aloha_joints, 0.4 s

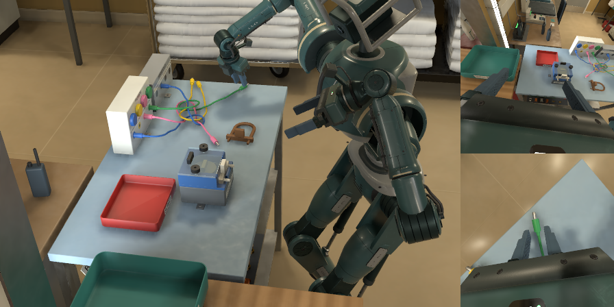R joints 24 106 -51 107 -93 80 154, 238 -569 41, -30 -20 -93, -57 82 1, 28. L joints 62 73 8 141 -78 95 32, 315 252 402, 78 -35 -51, -47 -88 -12, 110. Torso joints 384. Base. Camera 718 1364 1189, -17 -78 -60, -97 25 -4
[1.077, 1.281, 0.141, 2.452, -1.354, 1.657, 0.560, 1.00, 0.421, 1.841, -0.889, 1.862, -1.617, 1.398, 2.684, 0.26, 0.384, 0.000, 0.000, 0.000]

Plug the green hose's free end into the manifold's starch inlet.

[1.077, 1.281, 0.142, 2.452, -1.354, 1.657, 0.560, 1.00, 0.394, 1.824, -0.943, 1.836, -1.643, 1.324, 2.691, 0.26, 0.384, 0.000, 0.000, 0.000]
